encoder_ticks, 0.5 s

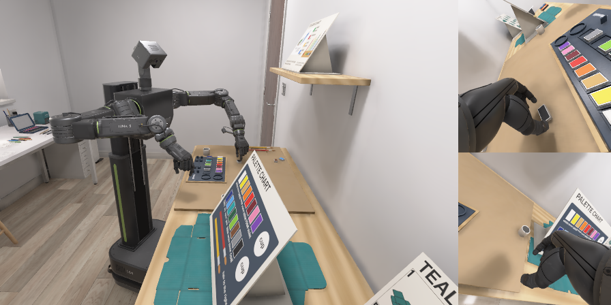R joints 117 86 -115 125 68 -62 44, 461 -340 139, 0 0 -100, 100 2 0, 27, tips 12 12 105, 13 66 106, 5 37 62, -9 34 56, -18 33 50. L joints 93 47 -110 102 84 -36 7, 536 121 44, 0 0 -100, -63 78 0, 26, tips 13 -13 105, 13 -65 105, 5 -37 62, -8 -33 55, -18 -33 50. Torso joints 695. Base. Camera 921 -1113 563, -32 88 -36, 94 35 3
3374,3028,738,3475,2817,1346,2550,27,12,12,105,13,66,106,5,37,62,-9,34,56,-18,33,50,3111,2582,799,3211,3008,1642,2123,26,13,-13,105,13,-65,105,5,-37,62,-8,-33,55,-18,-33,50,695,0,0,2048

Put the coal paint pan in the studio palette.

3377,3028,740,3475,2821,1343,2548,27,12,12,105,13,66,105,5,37,62,-9,34,56,-18,33,49,3101,2577,776,3206,2984,1674,2143,14,13,-20,105,13,-55,106,5,-37,62,-8,-33,55,-17,-33,50,693,0,0,2048
